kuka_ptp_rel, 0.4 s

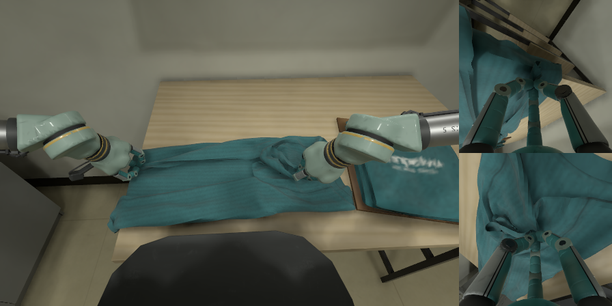R joints 100 56 -118 136 -141 72 68, 427 -213 49, 34 16 -93, -94 3 -34, 0, tips 0 -3 147, 7 3 148, -7 3 148. L joints 104 54 -125 123 -136 59 124, 490 245 34, 39 -14 -91, 49 87 7, 1, tips 0 5 147, 8 -7 146, -7 -8 147. Torso joints 307. Base. Head -3 50. Camera 102 -4 537, 64 -3 -77, -5 -100 0

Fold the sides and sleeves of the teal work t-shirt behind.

R: GRIP(56.8)
L: PTP_REL {A1 -0.44, A2 0.19, A3 0.00, A4 -0.07, A5 -0.40, A6 -0.18, A7 0.05}
L: GRIP(46.3)
L: SET_middle({middle_x -0.2, middle_y 0.4, middle_z 1.0})
